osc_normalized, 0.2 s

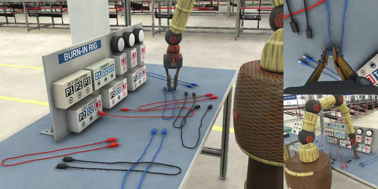R 420 -388 24, 0 -22 -98, 100 -1 1, 14. Camera 572 1162 558, 1 -94 -35, -100 1 -4

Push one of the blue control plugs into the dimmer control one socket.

[0.051, 0.063, 0.161, 0.004, 0.000, 0.123, 1.00]
